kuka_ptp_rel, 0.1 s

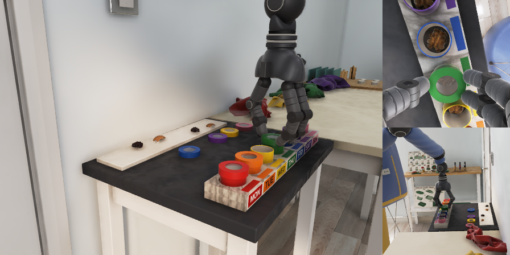R joints 116 17 -116 123 -62 12 11, 578 21 74, 0 0 -100, -100 -5 0, 43, tips 0 -34 176, 15 32 178, -15 32 178. Torso joints 567. Camera 122 525 274, 81 -51 -28, -53 -85 1

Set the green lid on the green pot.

PTP_REL {A1 -0.12, A2 -0.01, A3 -0.08, A4 -0.10, A5 0.02, A6 -0.11, A7 -0.11}
GRIP(28.2)
